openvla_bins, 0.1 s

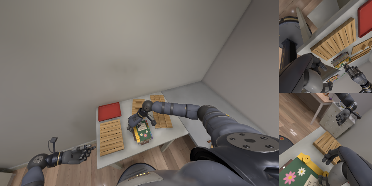R -32 257 681, 1 67 74, -90 33 -29, 36, tips 15 21 124, 24 73 125, 7 72 125, -10 40 66, -22 40 59. L -284 318 549, 93 -35 9, -16 -62 -76, 19, tips 15 -23 124, 15 -71 125, 7 -43 74, -10 -40 66, -21 -39 59. Base. Camera 771, 0 -68 -74

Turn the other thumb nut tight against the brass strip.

127 126 131 128 103 101 97 128 128 128 128 128 128 128 128 128 128 128 128 128 128 128 128 128 128 128 128 128 50 128 128 128 128 128 128 128 128 128 128 128 128 128 128 128 128 128 128
